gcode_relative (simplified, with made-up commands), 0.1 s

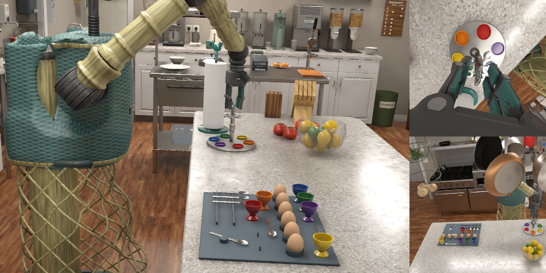R 578 275 188, -2 1 -100, -90 -43 1, 34. Base. Camera 750 -1898 665, -13 95 -28, 99 15 4

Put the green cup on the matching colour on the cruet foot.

G91 G1 X1.3 Y-4.4 Z7.0
